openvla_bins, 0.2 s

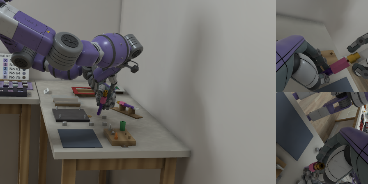R -124 0 1749, 0 70 72, -98 14 -14, 21, tips 15 29 124, 24 65 125, 7 65 125, -10 40 66. L -141 49 1805, -20 60 -77, -94 -35 -4, 7, tips 15 -35 123, 25 -57 125, 7 -57 125, -10 -42 56. Base. Camera 528, 8 -98 -20

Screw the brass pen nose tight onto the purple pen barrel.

128 128 128 128 129 128 43 128 132 128 128 124 128 128 124 128 128 128 128 128 128 128 128 128 128 0 128 128 128 128 128 128 128 128 128 128 128 128 128 128 128
